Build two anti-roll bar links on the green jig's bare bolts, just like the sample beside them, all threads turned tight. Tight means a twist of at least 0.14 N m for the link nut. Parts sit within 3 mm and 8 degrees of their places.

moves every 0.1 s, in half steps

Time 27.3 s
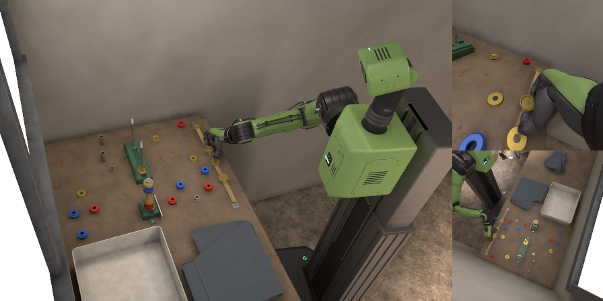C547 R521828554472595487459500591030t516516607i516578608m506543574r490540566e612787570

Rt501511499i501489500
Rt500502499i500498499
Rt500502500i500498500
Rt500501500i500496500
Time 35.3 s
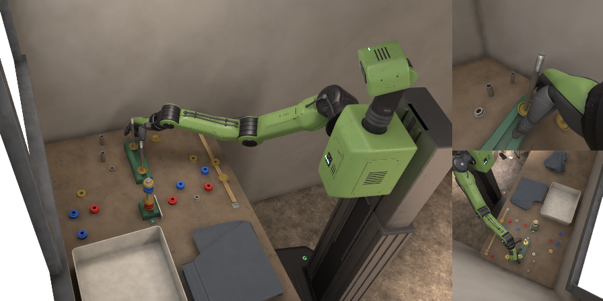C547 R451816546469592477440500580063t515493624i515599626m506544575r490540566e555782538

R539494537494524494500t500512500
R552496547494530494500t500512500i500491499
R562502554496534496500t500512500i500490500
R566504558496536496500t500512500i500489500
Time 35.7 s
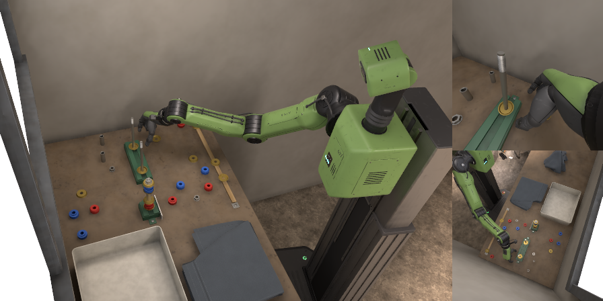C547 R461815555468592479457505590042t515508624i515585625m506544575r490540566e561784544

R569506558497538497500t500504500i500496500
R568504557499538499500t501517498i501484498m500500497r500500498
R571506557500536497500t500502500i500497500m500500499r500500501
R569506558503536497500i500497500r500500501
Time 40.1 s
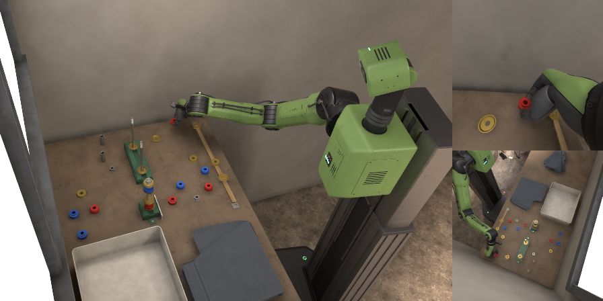C547 R486814577466594497495501600014t515527624i515567625m506544567r490541558e577784562

R446428449500474500500m500500497r500501498
R446426452499474501500
R444426452500474503500m500501497r500501498
R445426453500474503500
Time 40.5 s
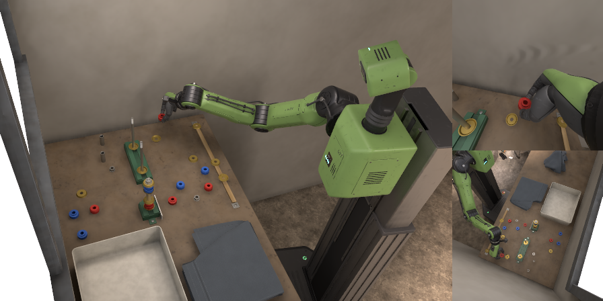C547 R474798566466594491476500597014t515527624i515567625m506545563r490542556e567782556

R444424452500474503500
R444426452499474501500
R444428452500474503500
R444436449500472503500
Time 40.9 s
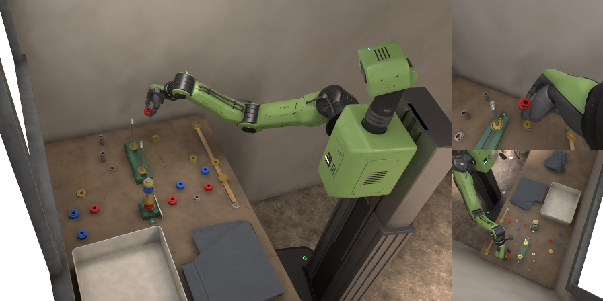C547 R463783556467593485459500591014t515527624i515567625m506545563r490542556e555776549

R445446448501472501500
R451464453501474499500
R458484460501478499500
R470500470501484499500
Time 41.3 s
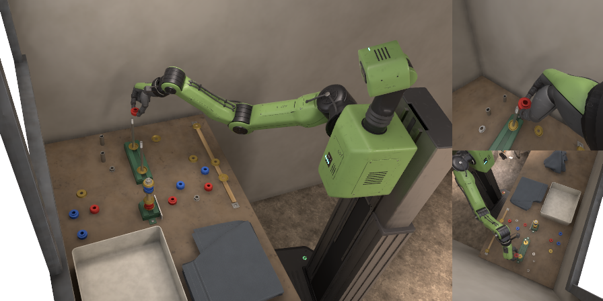C547 R453777547471594480443500582014t515527624i515567625m506545563r490542556e546770541

R483508480501490499500
R492508489500494500500
R496502496500498500500
hold
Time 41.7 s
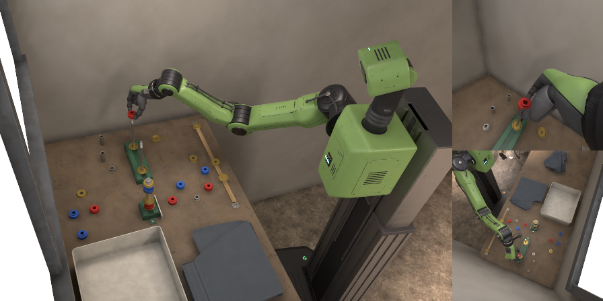C547 R452778545473594480440500580014t515527624i515567625m506545563r490542556e545770538

hold
hold
R501508501
R500514503501500501500
R500520503
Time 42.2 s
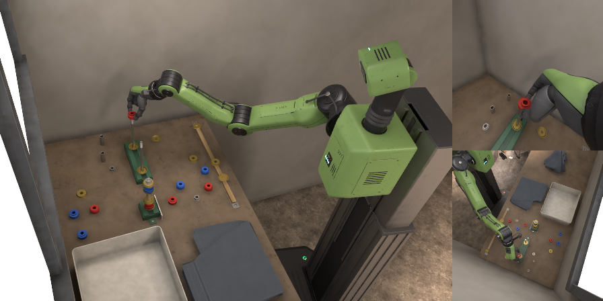C547 R452780545472594480440500580014t515527624i515567625m506545563r490542556e546771539

R499522501
R500540500
R500562500500498500500
R500586500
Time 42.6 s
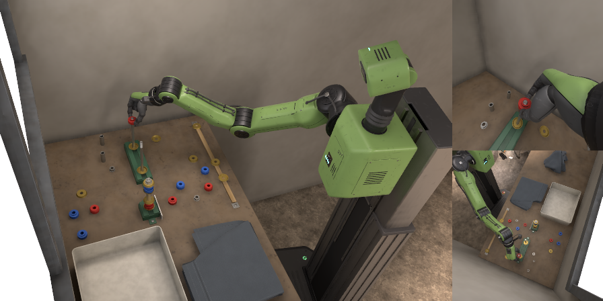C547 R452788545472594480440499580014t515527624i515567625m506545563r490542556e548774539

R500604500500496500500
R500610500500494500500
R500606500500494500500
R500582500500494500500
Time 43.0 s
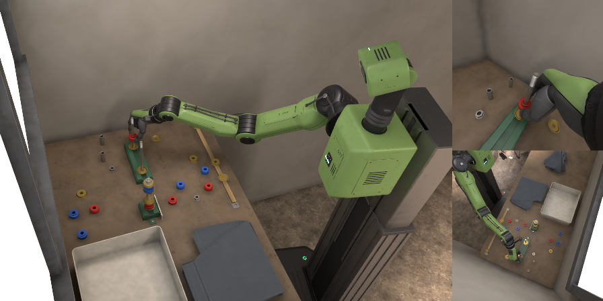C547 R451810545473594479437499578014t515527624i515567625m506545563r490542556e553780538

R501558499
R500528500
R500510500
hold
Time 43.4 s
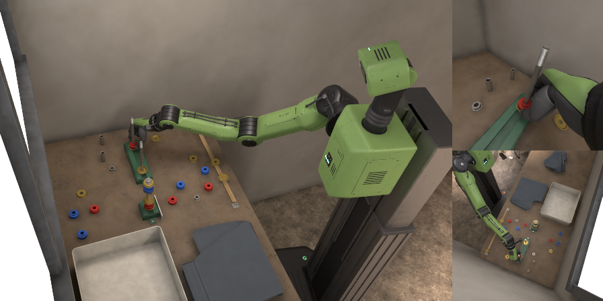C547 R452818545474594478436500577014t515527624i515567625m506545563r490542556e555782537

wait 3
R500498500
hold
R500498500
hold
hold
Rt500506499i501494499
R500498500t500499500i500499500
Rt500498500i500502500
